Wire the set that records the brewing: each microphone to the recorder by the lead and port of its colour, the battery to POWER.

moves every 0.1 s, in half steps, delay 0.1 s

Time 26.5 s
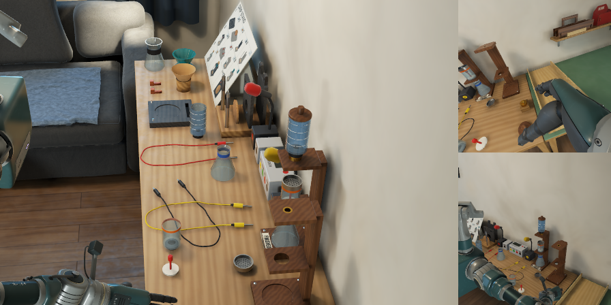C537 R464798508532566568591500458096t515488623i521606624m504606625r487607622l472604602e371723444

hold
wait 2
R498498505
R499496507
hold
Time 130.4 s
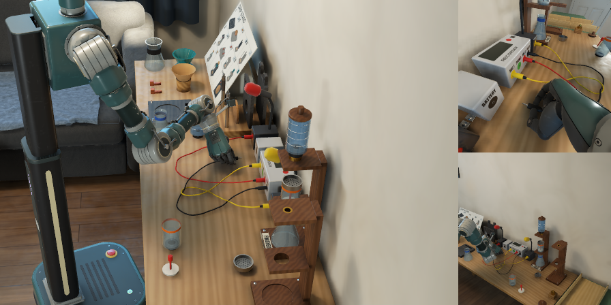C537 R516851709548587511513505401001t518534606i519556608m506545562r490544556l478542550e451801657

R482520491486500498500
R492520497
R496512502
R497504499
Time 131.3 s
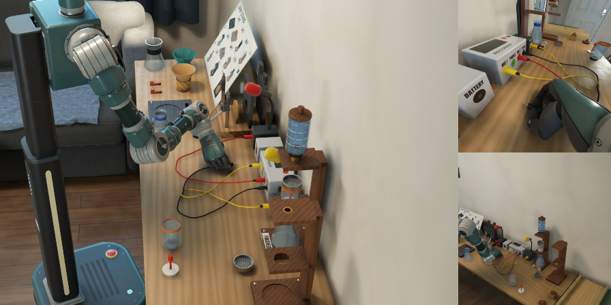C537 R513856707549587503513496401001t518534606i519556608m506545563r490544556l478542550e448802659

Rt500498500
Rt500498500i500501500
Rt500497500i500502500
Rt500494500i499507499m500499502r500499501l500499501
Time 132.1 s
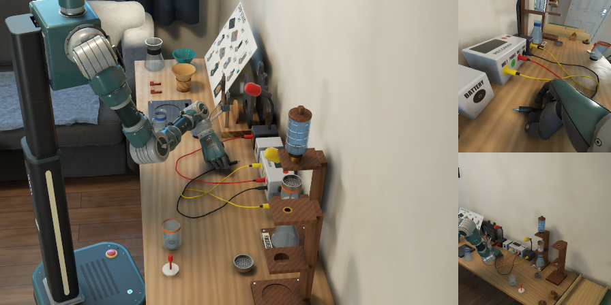C537 R513856707549587503513496401014t518526607i517566608m506545567r490542558l478540553e448802659

R494490501m500499505r500499503l501500504
R488478499r500500502l500500502
R477466498r500500502l500500502
R465460497499500498500r500500502e475510486
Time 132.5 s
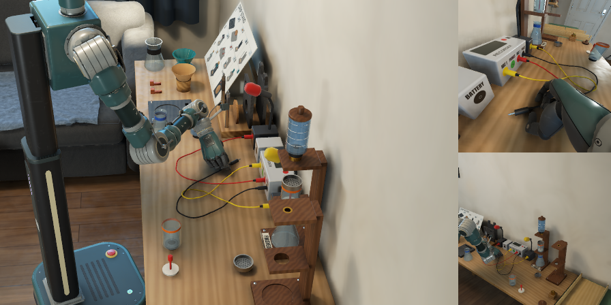C537 R512854707549587503513497401013t517527607i517567608m506544573r490541563l479539558e448803658

R465468497r500500502e471512490
R472482498501500497500
R486494498r500499501
hold
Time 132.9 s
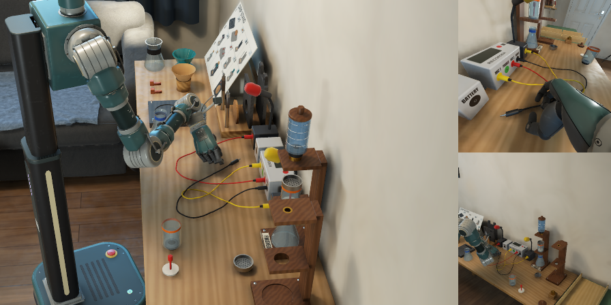C537 R506847706550586504513497401013t517527607i517567608m506544574r490541565l478539559e444804655

R498500501
hold
hold
R501500502500496500500
R504500504500490500500
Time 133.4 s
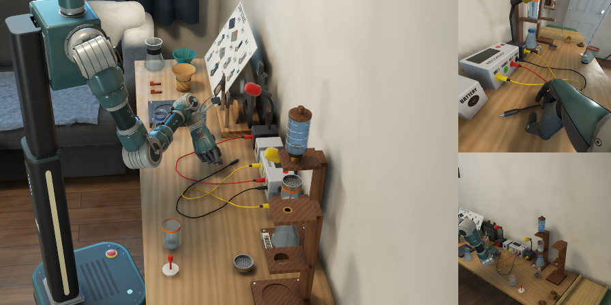C537 R505847706551586504513497401013t517527607i517567608m506544574r490540566l478539559e443805655

R512502505500480500500e499500485
R516504505500470500500e493502477
R519504506500464500500
R521504507500462500500
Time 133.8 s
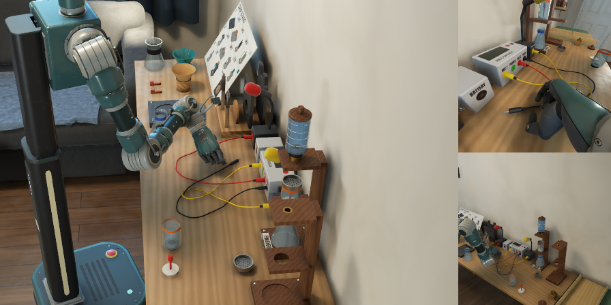C537 R508848707549586511526497404013t517527607i517567608m506544574r490540566l478539559e443805652

R524504508500462500500
R524506508499462498500
R522506509499462498500
R520506508500464500500
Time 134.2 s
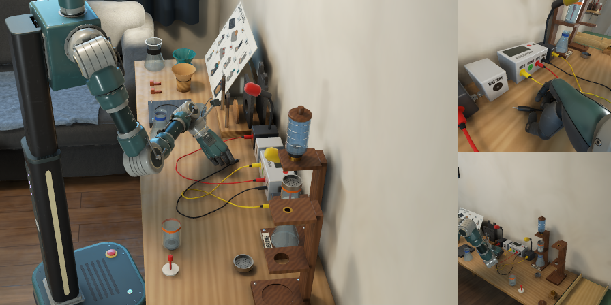C537 R513849709545586523552496415013t517527607i517567608m506544574r490540566l478539559e446803643

R517516507500474500500
R512526505500486500500
R505528506500494500500
R500522504e505498502
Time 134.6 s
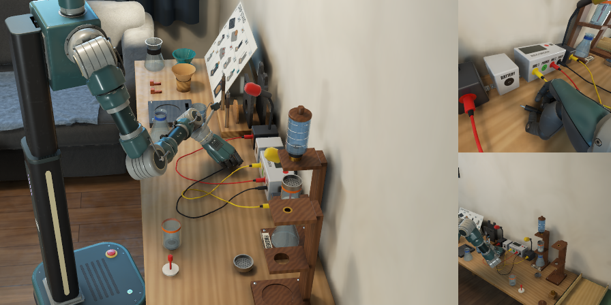C537 R517853711539586531568496426013t517527606i517567608m506544574r490540566l478539559e448801639

R497512504
hold
hold
R500502500500500500500
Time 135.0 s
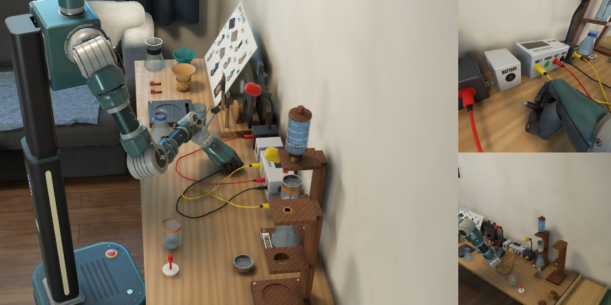C537 R517856711539586532568496427013t517528606i517567608m506544574r490540566l478539559e449801639

Rt500504501i500495500
R499500498
Ri501495500
Rt500503500i501495500
Ri501495500
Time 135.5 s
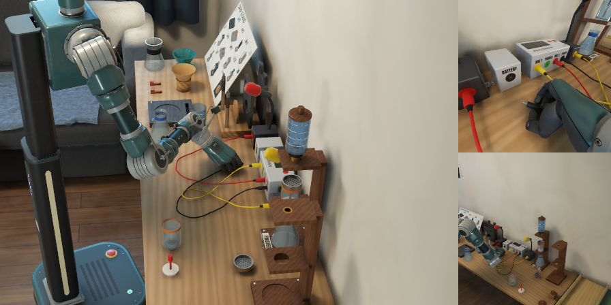C537 R517856712539586532568496427007t518531607i518563608m506544574r490540566l478539559e449800639

Ri500495500
Rt499502500i500495500
Rt499503500i500495500
Rt500501499i501497498
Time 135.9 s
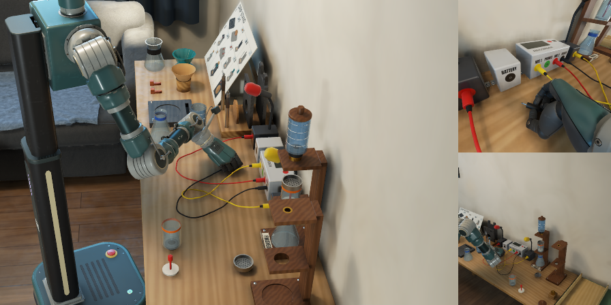C537 R517856711539586532568496427003t518533606i518558608m506544574r490540566l478539559e449800639

Rt501507496i502492495m500500498r500501498l501500498
Rt501513492i503488491m500500497r500500497
Rt501510495i502491494m500500497l501501497
R496492502t500506498i501493497m500500497r500500497
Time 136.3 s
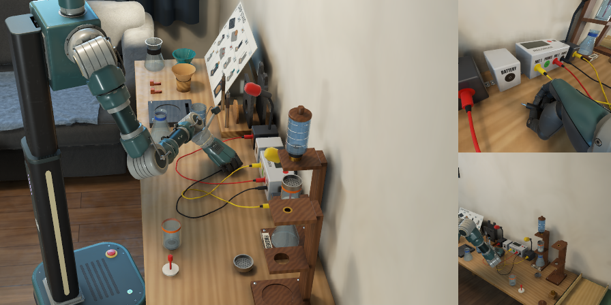C537 R517856711539586532568496427001t518534606i519556607m506544572r490541564l479539558e449801639

R496478502m500500497r500500497l501500497
R499470503504506503500t500506497m500500497r500500497l500500498
R503470505509516505500i501493496m500500497r500500497l500500498
R504476507514524506500m500500497r500501497l500500498
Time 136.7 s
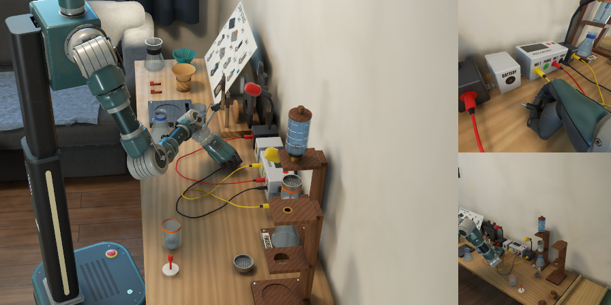C537 R517853711539586532567497426001t518534606i519556608m506544568r490540561l479539555e449800639

R503484510517528507500
R503490510516530510500m500500497r500501498l500501498
R503492510516530510500
R502492508518530509500e499504530
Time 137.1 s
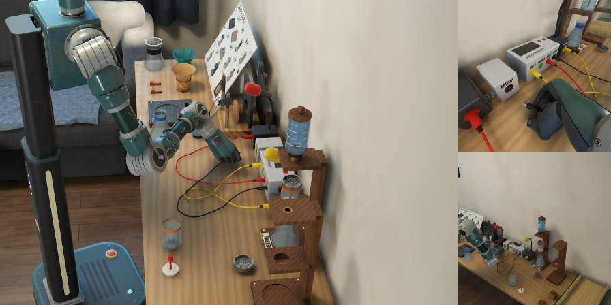C537 R518849713540585534551510415001t518534606i519556608m506544565r490541558l479540553e448802645

R502492508518530509500m500501498r499501499l500501499e500502527
R503492510518530509500
R503492510516530510500
R503492510516528510500r500501499
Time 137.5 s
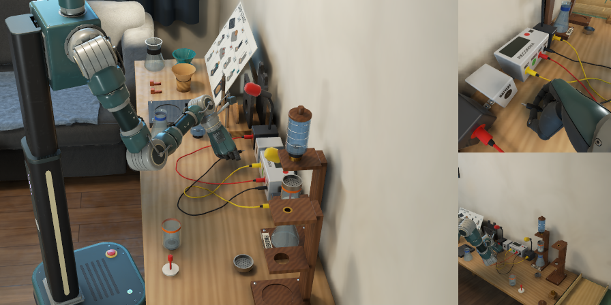C537 R519847715542583536530525408001t518534606i519556608m506545563r490542557l478541551e447803651

R504494509515526508500
R510498506512520505500
R518506505506512504500
R518508505
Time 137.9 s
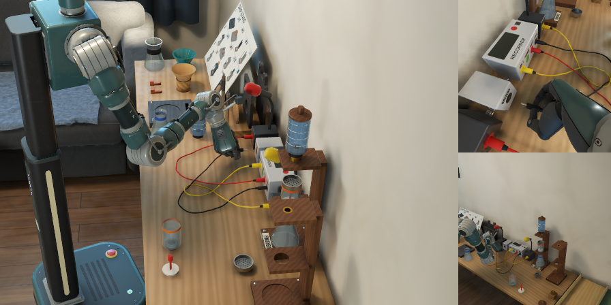C537 R521847717544582537511536407001t518534606i519556608m506545562r490543556l478541551e446803657

hold
hold
hold
hold
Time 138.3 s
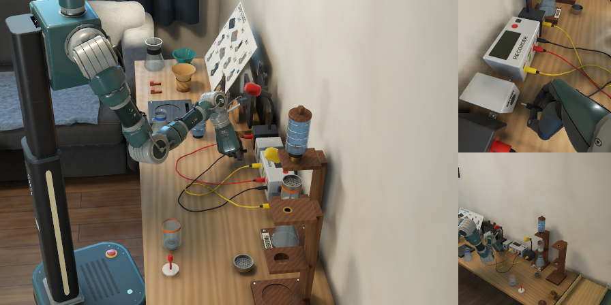C537 R524848717543582537509537408001t518534606i519556608m506545562r490543556l478541551e448803659

R509498500
R518500500
R522498500500502500500
R521500501
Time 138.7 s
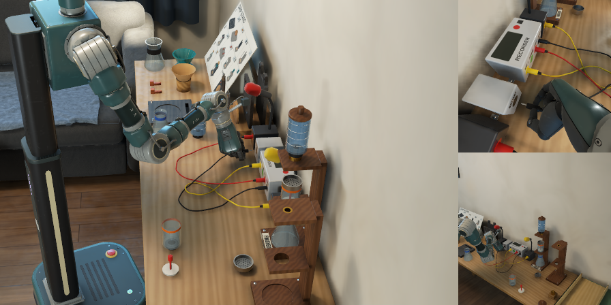C537 R526848717544582537509537408001t518534606i519556608m506545562r490543556l478541551e449802660

R517498503
R510498502
R505498502
Rt500507496i501492495
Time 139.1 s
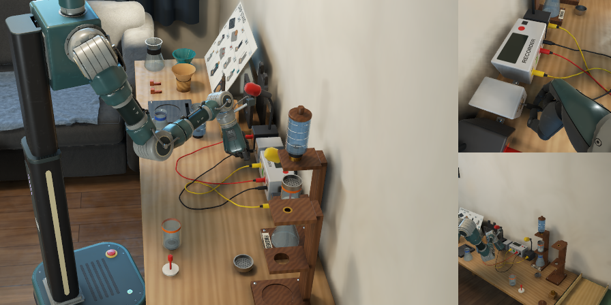C537 R529848717544582537508537408001t518534606i519556608m506545562r490543556l478541551e451801662

Rt501509495i502491494
Rt501510495i502489494
Rt502514492i503486490m500500501
Rt503522486i505479484r500500501
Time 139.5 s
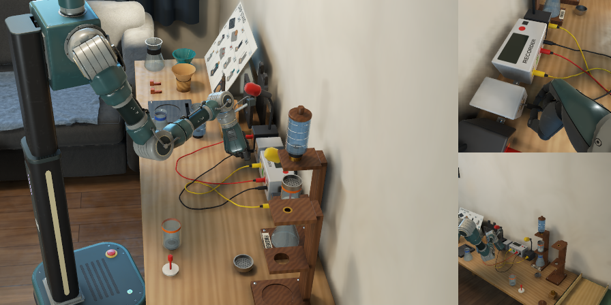C537 R530848717544582537508537408001t517534606i519556608m506545562r490543556l478541551e451801662

Rt505528479i507474477
hold
Rt505529479i507473476r500501499
R505496502e513494498
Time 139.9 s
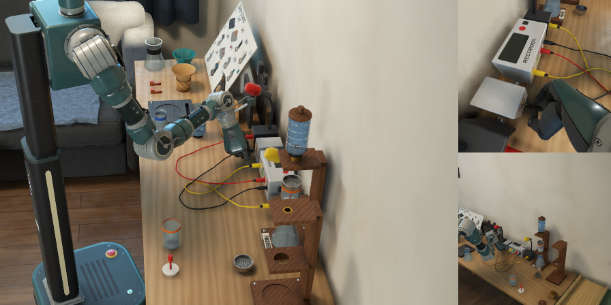C537 R530848718544582537508538408000t517535606i519556608m506545563r490543557l478541551e451801662

R513496503500500500500
R519494502
R521494503
R524492504
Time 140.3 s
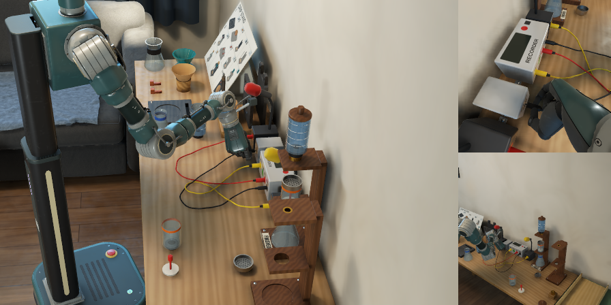C537 R531848718543582537508537408000t517536606i518557608m506545563r490543556l478541551e453800662

R527492505
Rt507526480i508471475
R515494504
hold
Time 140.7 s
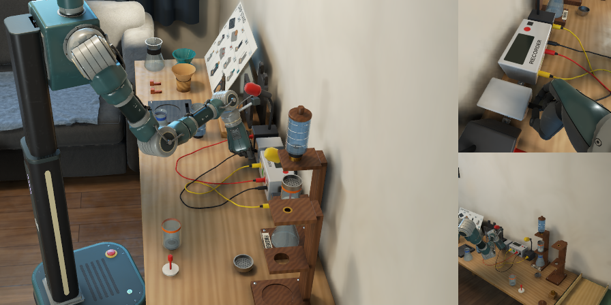C537 R533848718543583537508537408000t515537605i518557608m506545563r490543556l478541551e455799664

hold
R510494502
R506496499
R502498499
R496498497t507527479i507471476
hold
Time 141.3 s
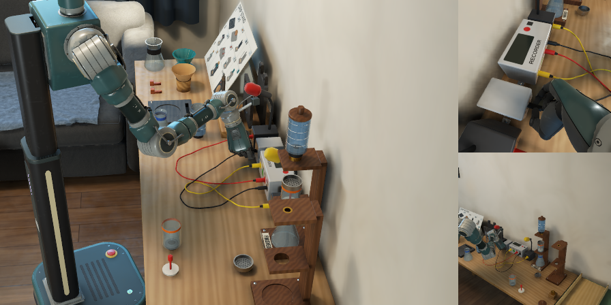C537 R533848718543582537508538408000t515537605i518557608m506545563r490543556l478541551e454799663

hold
Rt505522485i505477483
Rt502508496i502491496
Rt500499500i499500500
Rt500499500i500501500
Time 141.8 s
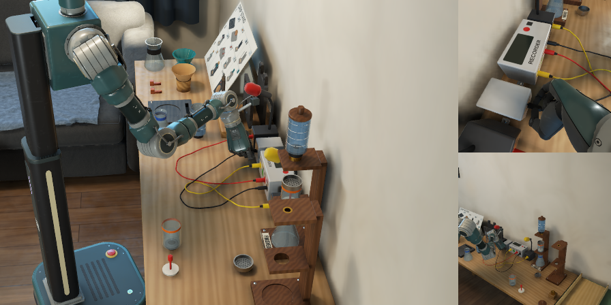C537 R533847718543582537508538408000t515536606i519557609m506545563r490543556l478541551e454800663

Rt500498500i499502500
Rt500498499i500503499
Rt500495500i499506499m500500502r500499501l500499501
Rt501491501i499509499m500499505r500500503l501498503
Rt502493501i499506500m500500506r500499505l501498505
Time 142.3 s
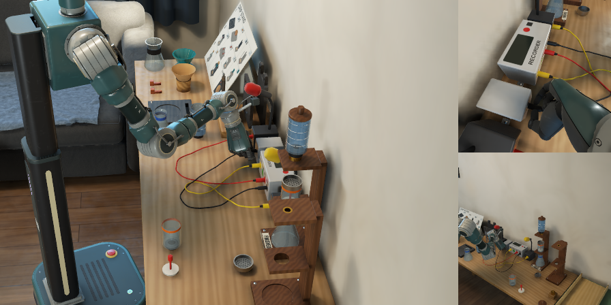C537 R533847718544582537508538408005t515533606i518561608m506545563r490543556l478541551e454800663

Rt502497500m500500506r500497505
R496498502t501501500m500500506r500498505
R494490501m500499505r500499504l500500502
R488480504
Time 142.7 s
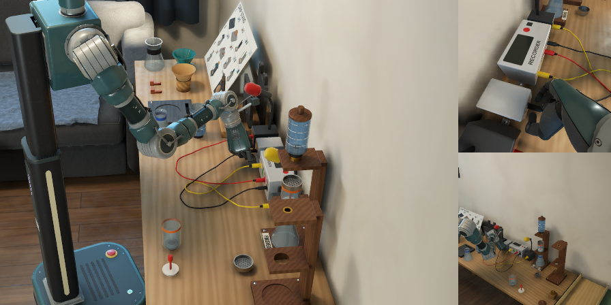C537 R533847718544582537508538408014t517526606i517567608m506544571r490540562l479539556e454800663

R477466507r500500502l500500502
R461458515r500500502l500500502
R442458527
R428462535e478510511
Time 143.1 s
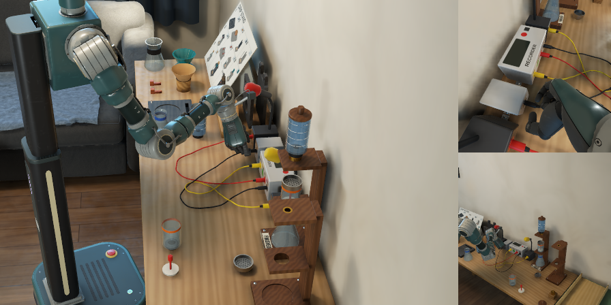C537 R528841719544582537508538408012t517527607i517567608m506543574r490540565l478539558e452801662

R430466535
R441474529
R459482520
R473488513
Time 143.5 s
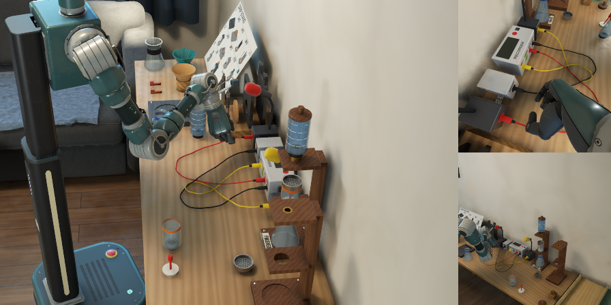C537 R514834726544582537508537408012t517528607i517567608m506543574r490541566l478539559e447803665

R487494506
hold
hold
hold
Rt501497504i499504506m500500504r500499501
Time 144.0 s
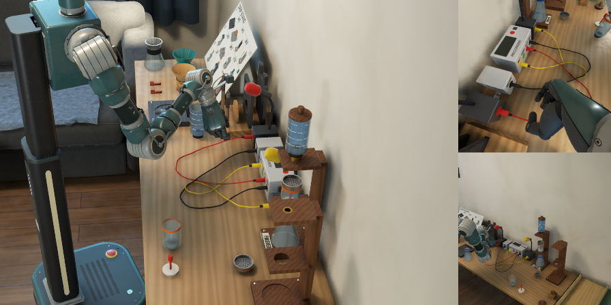C537 R511833728544582537508537408012t517527607i517567608m506543574r490541566l478539559e446803666

Rt501487514i499516515m499502521r500496511l501498506
Rt501473517i501530516m498522542r498511540l501500526
Rt499466512i503533509m498555545r497547554l497524546
Rt499473503i505521501m499554529r497565542l492560539
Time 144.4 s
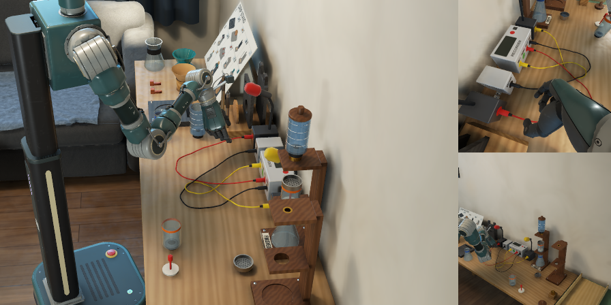C537 R511833728544582537508537408048t518509623i516591625m505552607r490541593l480536576e446803666

Rt497486499i504509499m500541509r499550517l490562518
Rt498495499m500518500r500527500l495542496
Rr500511498l501514494
Rr500507498l502506497
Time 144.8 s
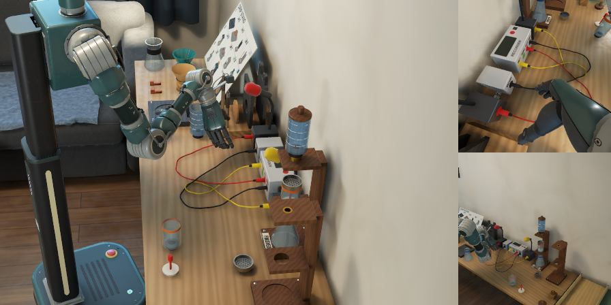C537 R511833728544582537508538408096t515488623i521606624m504604625r487602623l471600605e446803666

R496498500t500506501i500497501m500497500r500500499l501496502
R487492502498498496500t500512501i500492501m500491500r500492500l500491504
R474482506498494492500t500515501i500489501m500488500r500488500l500492504
R452466510496486487500t500512500i500487500m500488500r500488500l500492503
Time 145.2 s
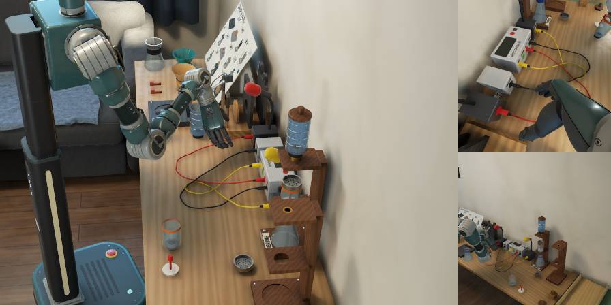C537 R510831728545582537510537407088t515497624i521600626m504600625r487601622l472595607e445803666

R431452514493480481500t500505500i500490500m500490500r500490500l500497501e488506479
R412448517490476480500t500503500i500496500m500495500r500495500l500497501e485506478
R402450519489474478500t500504500m500499500r500497500e475508486
R397458522490472480500t500510500i500497500m499500500e447516497
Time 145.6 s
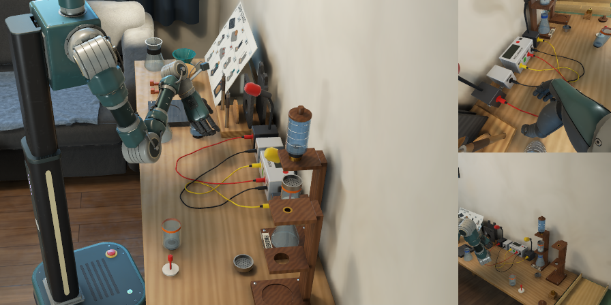C537 R495821731549577540528529409068t516505624i521589626m504589625r487589622l472590609e442805662

R393466522489470483500t500502500i500499500m500499500r500499500e426520503
R391474523486470485500t500497500i500498500e422518505
R391482523487470487500e429512501
R391492523486470489500m500499500e433510500
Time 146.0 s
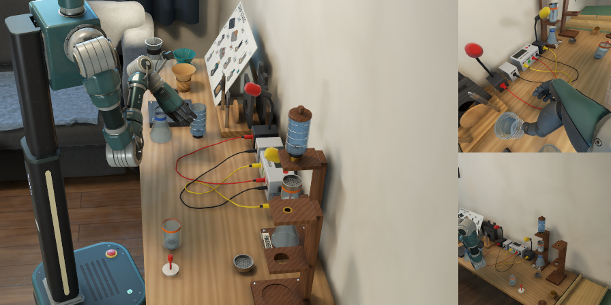C537 R472815735550575544551516415064t515508625i521587626m504588625r487588622l472590609e429808661

R391502523483470493500e420506500
R400514523480472496500e408502499
R412522521482474500500e428498498
R436520514485482501500
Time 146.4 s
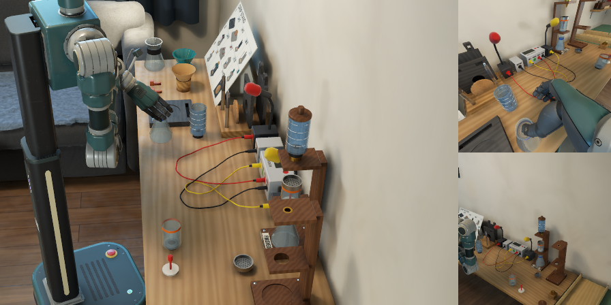C537 R450816740543579544568503427066t515506624i521587626m504587625r487588622l472590609e412810661

R461514508492488502500
R484508503496494502500
R495504503
hold
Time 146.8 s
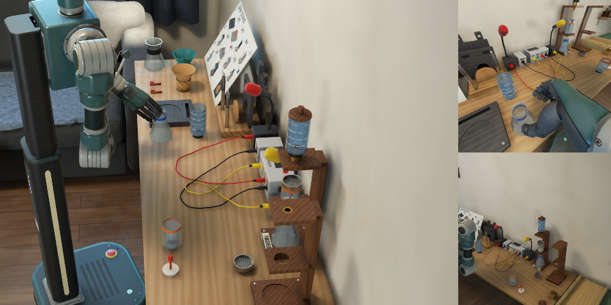C537 R442819741539581542574500432066t515506624i521587626m504587625r487588622l472590609e406809661

hold
R500498500
hold
R504504503
R508512507
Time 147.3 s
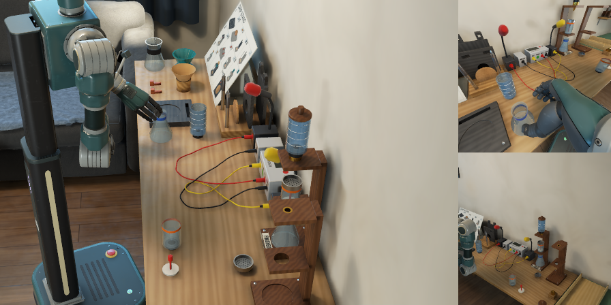C537 R442819741539581543574500432066t515506624i521587626m504587625r487588622l472590609e406809661

R516524514e517502507
R521536521e528502511
R524542522e523500511
R521538521e521498512
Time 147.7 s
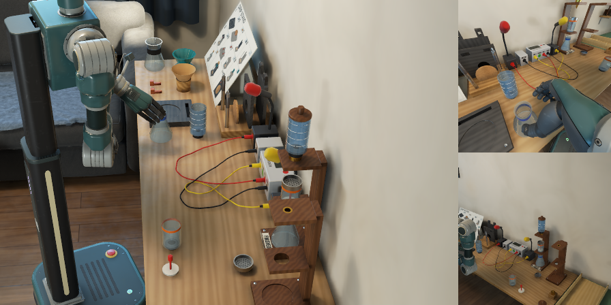C537 R446823744540581542573500432066t515506624i521587626m504587625r487588622l472590609e410810662

R515532517e523498511
R512526514
R506518508
hold
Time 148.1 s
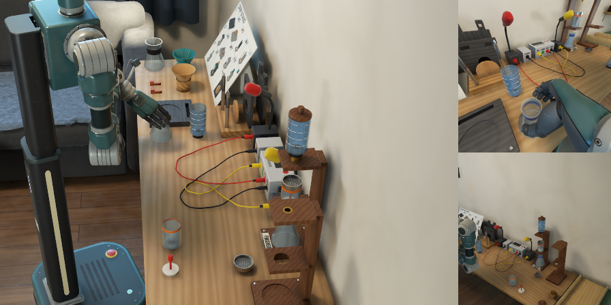C537 R450831748540581542573500432066t515506624i521587626m504587625r487588622l472590609e414810664

R498500501
hold
R498500501
Rt500505500i500495500m500495500r500495500l500494500
hold
Rm500495500r500495500l500495500
